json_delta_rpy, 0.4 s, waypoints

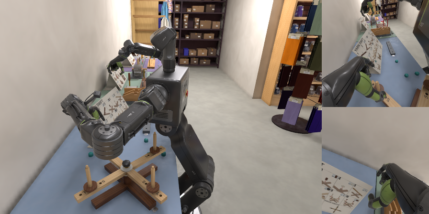R 462 -264 375, 1 1 -100, 100 0 1, 39, tips 15 10 115, 15 84 115, 6 43 74, -10 41 66, -21 39 60. L 289 229 272, -41 -25 -88, -50 86 -1, 57, tips 16 2 123, 14 -98 124, 7 -44 74, -10 -40 66, -22 -39 59. Base. Camera -213 1007 772, 24 -88 -42, -96 -27 1

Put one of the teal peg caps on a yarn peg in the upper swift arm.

{"right": {"rotation": {"roll": 0.0, "pitch": -0.1, "yaw": 0.0}, "grip": 0.41, "thumb": {"thumb_x": 0.1, "thumb_y": 0.8, "thumb_z": -0.9}, "index": {"index_x": 0.0, "index_y": -0.2, "index_z": 0.0}, "middle": {"middle_x": 0.0, "middle_y": 0.0, "middle_z": 0.1}, "little": {"little_x": 0.2, "little_y": -0.1, "little_z": 0.0}}, "left": {"position": {"x": 0.0, "y": 0.0, "z": -0.1}, "grip": 0.74, "thumb": {"thumb_x": -0.8, "thumb_y": 10.8, "thumb_z": -0.1}, "index": {"index_x": 1.0, "index_y": -8.0, "index_z": 0.0}, "middle": {"middle_x": 0.0, "middle_y": -0.1, "middle_z": -0.1}, "little": {"little_x": 0.2, "little_y": -0.1, "little_z": 0.0}}, "base": {"forward": -0.1, "left": -0.2, "turn_left": 0.0}}
